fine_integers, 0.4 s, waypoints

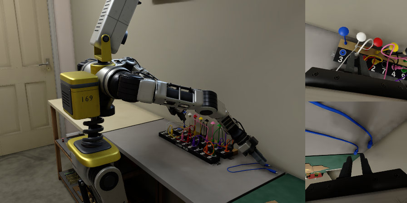R 619 -402 44, 36 -65 -67, 87 48 0, 24. L 577 120 109, 57 5 -82, 9 -100 0, 11. Base. Camera -415 -1078 643, 53 81 -27, 84 -55 -1
61857,-40220,4385,12023,20392,-5326,2379,57690,12000,10906,-29705,-1363,-9347,1060,0,0,0

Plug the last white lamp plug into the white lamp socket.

61759,-40289,4512,12060,20388,-5335,2378,58353,12284,7106,-29364,-502,-10993,0,1,-4,0
